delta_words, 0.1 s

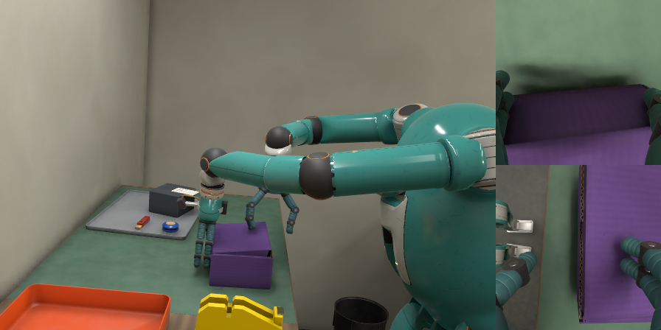R 97 438 1226, -3 91 -41, -99 -8 -11, 83, tips 0 -50 146, 12 49 147, -12 50 146. L -67 498 1197, -5 99 14, 4 -13 99, 126, tips 0 75 145, 12 -74 147, -12 -74 147. Base. Camera 548, 2 22 97, 100 -8 0

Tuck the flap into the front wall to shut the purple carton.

R right 0 tipaway 0 open 5t500498500i500502500m500503500 L right 0t500501500i500500500m500501500 B500500500
